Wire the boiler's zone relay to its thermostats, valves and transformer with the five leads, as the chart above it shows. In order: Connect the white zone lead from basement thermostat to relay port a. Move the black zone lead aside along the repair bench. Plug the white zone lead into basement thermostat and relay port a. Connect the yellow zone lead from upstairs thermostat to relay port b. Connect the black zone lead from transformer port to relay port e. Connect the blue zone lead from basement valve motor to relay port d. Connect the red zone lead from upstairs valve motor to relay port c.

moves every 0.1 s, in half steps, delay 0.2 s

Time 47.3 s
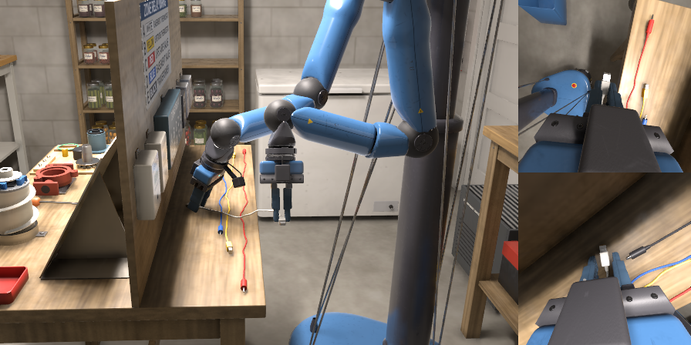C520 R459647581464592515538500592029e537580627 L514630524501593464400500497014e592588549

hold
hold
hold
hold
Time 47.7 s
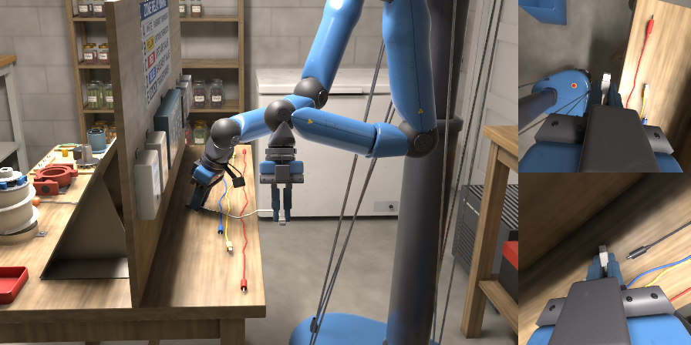C520 R459647581464592515538500592014e537581627 L514630524501593464400500497014e592588549

hold
R500492500 L493496499500510500500
R500480500 L484490499500520500500
R500470497500498500500 L477486498500528500500
R501466493500496500500 L474486495500532500500
R504462484500494500500 L472484495500534500500
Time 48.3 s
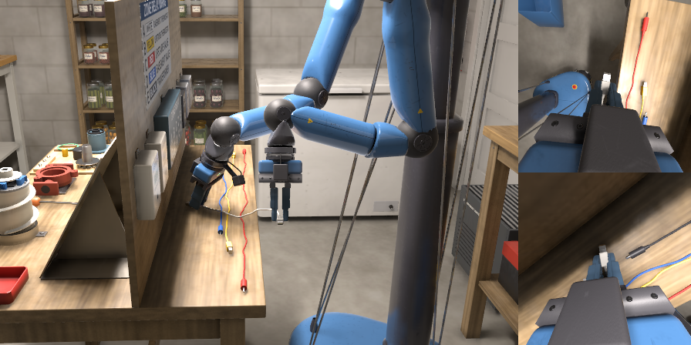C520 R459646581464592515538500592014e538581628 L513629524500593464400500502014e591588549

R504458479500490500500 L469482495500536500500
R504456476500488500500 L469480495500536500500
R504458476500488500500 L466480495500536500500
R505458474500488500500 L466480495500536500500
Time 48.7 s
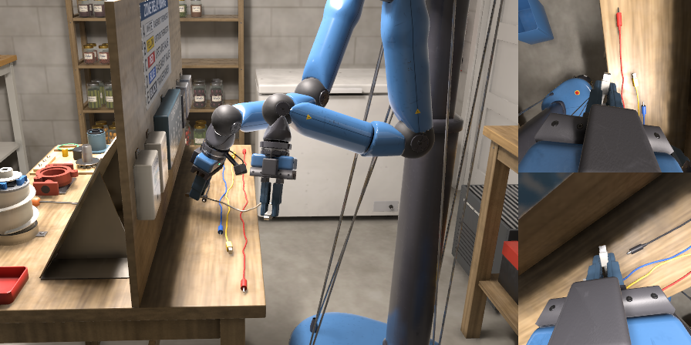C520 R460637578463592513533500594014e538581627 L506625523490594466404501530014e589588550

R505458474500488500500 L465478497500536500500
R505458474500488500500 L463476495499534501500
R505458474501488499500 L463476495500534500500
R505456474501488499500 L460476495500536500500
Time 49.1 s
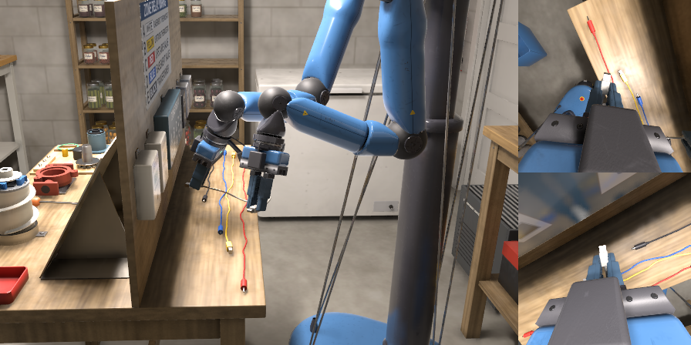C520 R461628573462592509524500597014e538580625 L498621521481594470416501555014e585589550

R505456474499488499500 L459476497500536500500
R505458474499486499500 L458474498500536500500
R504458476500486500500 L459472499500534500500
R504458476500488500500 L458472501500534500500
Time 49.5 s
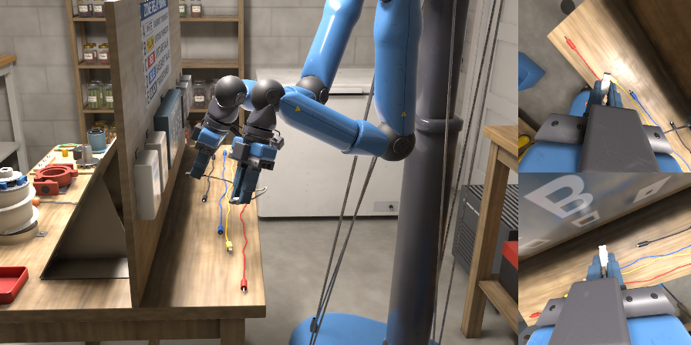C520 R462619568462592507516500599014e537578622 L491616521474593475431501573014e578590550

R505458474500488500500 L456472500500536500500
R505460477500488500500 L456472502501536501500
R505462477500490500500 L456470505501536501500
R502468480500492500500 L456470505500536500500
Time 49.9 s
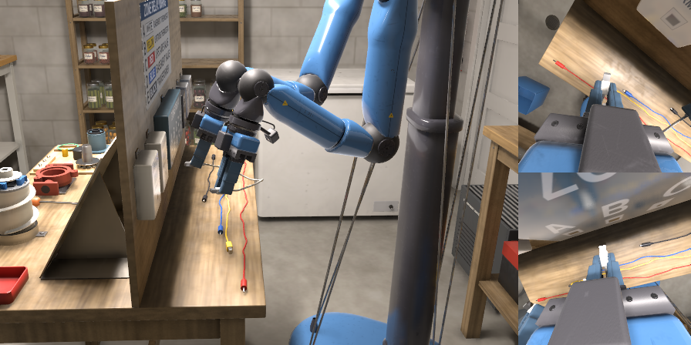C520 R463609562461592502505500600014e536576619 L480610520468593484457501590014e568590548

R498474484500492500500 L458472507500534500500
R490482490 L461474509500530500500
R483490495500498500500 L461478509500526500500
R480494498 L462486505500518500500
